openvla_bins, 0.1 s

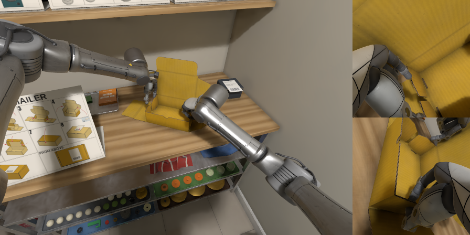R 78 3 772, 16 55 82, -75 -47 46, 0, tips 19 44 121, 22 58 123, 7 49 68, -11 46 60. L -128 -97 805, -7 84 53, -26 50 -83, 45, tips 12 -8 133, 17 -92 135, 6 -47 81, -11 -43 72. Base. Head 5 44. Camera 586, 0 -72 -70

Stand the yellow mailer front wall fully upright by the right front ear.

128 128 128 128 128 128 0 128 128 128 128 128 128 128 128 128 128 128 128 128 128 128 128 128 128 130 128 128 128 127 126 128 128 128 128 128 128 128 128 128 128 128 128
